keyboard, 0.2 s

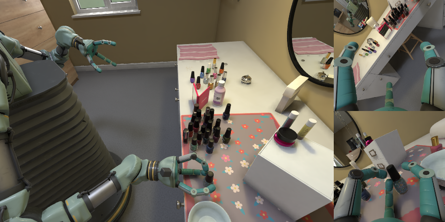R 94 458 217, 99 -5 -11, -2 85 -53, 30, tips 0 -14 133, 35 21 149, -13 7 133. L -309 310 743, 85 44 -29, -41 21 -89, 142, tips 0 82 147, 71 -41 147, -71 -41 147. Camera 522, -4 67 74, 100 7 0

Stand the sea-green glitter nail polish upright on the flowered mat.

R> a16 r8 w2 z23 thumb 0 -20 4 index -1 -1 -8 middle -22 12 8
